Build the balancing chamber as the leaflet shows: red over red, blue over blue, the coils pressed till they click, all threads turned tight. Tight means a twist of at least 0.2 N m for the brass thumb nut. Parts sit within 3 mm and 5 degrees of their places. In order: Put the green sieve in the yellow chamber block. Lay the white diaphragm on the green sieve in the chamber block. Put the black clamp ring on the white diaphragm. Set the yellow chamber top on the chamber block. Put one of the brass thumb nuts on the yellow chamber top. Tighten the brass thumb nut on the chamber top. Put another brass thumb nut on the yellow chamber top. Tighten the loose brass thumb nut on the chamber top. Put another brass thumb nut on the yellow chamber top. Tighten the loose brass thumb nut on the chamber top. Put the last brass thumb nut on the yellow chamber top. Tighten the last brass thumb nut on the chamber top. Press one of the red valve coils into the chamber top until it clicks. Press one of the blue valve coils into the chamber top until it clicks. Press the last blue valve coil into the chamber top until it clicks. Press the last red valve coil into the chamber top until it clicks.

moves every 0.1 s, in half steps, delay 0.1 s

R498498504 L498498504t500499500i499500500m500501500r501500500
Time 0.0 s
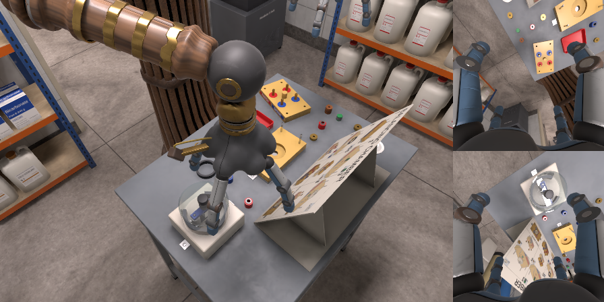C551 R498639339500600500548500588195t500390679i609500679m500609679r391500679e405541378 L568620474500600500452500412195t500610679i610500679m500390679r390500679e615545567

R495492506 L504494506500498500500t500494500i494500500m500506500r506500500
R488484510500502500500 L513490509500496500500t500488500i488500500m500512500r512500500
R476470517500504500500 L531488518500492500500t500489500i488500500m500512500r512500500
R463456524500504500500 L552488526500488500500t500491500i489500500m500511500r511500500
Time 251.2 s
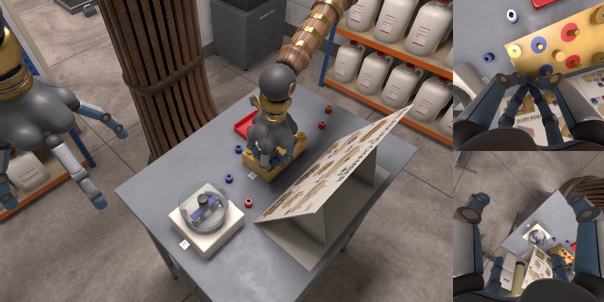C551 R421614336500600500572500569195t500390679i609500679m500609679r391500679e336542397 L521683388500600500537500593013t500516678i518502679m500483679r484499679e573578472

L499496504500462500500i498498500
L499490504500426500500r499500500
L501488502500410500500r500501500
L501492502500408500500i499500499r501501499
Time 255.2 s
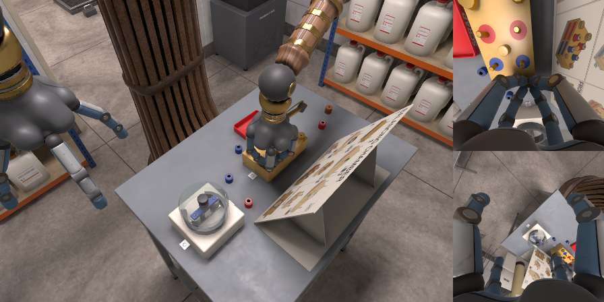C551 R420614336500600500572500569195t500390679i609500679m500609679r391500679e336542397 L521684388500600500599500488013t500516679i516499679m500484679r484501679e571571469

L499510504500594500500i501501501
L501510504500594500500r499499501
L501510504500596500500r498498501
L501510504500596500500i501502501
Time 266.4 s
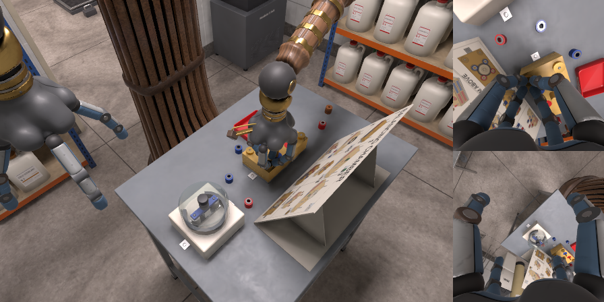C551 R421614336500600500572500569195t500390679i609500679m500609679r391500679e336542397 L521682387500600500408500539014t500517679i516500679m500483679r484500679e573575471

L499500502500408500500
L499498504500408500500
L499498504498408499500
L499498504498408499500
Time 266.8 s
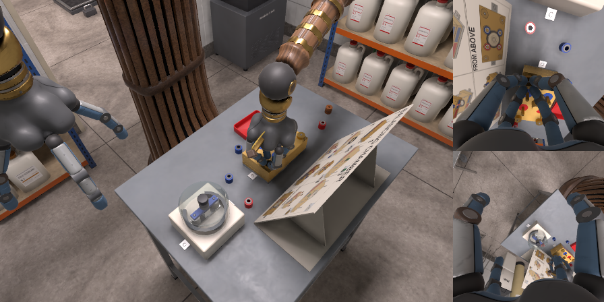C551 R421614336500600500572500569195t500390679i609500679m500609679r391500679e336542397 L521682388500600500405500469014t500517679i516500679m500483679r484500679e572574471

L501498504500408500500
L499498502500408500500
L499498502500408500500
L499498502500408500500
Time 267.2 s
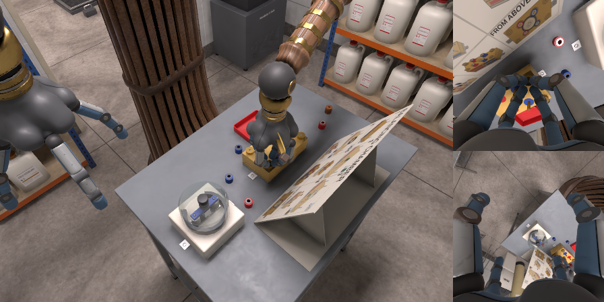C551 R421614336500600500572500569195t500390679i609500679m500609679r391500679e336542397 L521682388500600500449500414014t500517679i516500679m500483679r484500679e572573470

L501498502500408500500
L501498504498408499500
L499498504498408499500
L499498504500410500500
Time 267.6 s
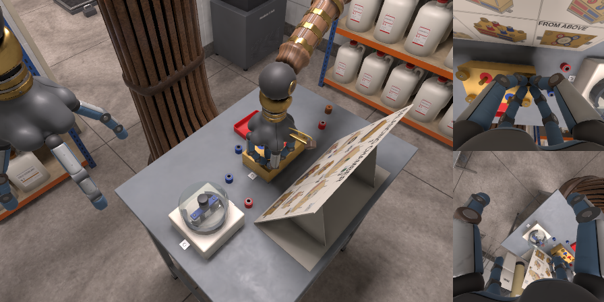C551 R421614336500600500572500569195t500390679i609500679m500609679r391500679e336542397 L521682388500600500517500402014t500517679i516500679m500483679r484500679e572572470

L499500504500410500500
L499500502500408500500e488490490
L499498502500408500500
L501496502500408500500
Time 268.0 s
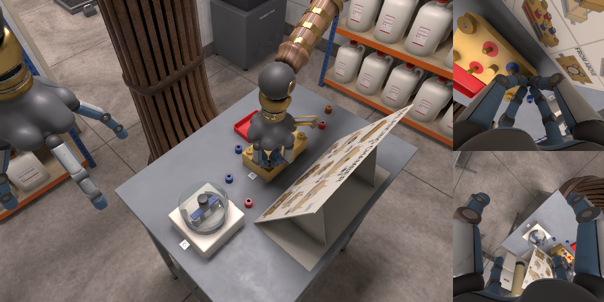C551 R421614336500600500572500569195t500390679i609500679m500609679r391500679e335542397 L521683388500600500577500437014t500517679i516500679m500483679r484500679e571570470

L501502504500408500500
L499506504500408500500
L499510504500414500500e485496487
L499506502500448500500e486492490
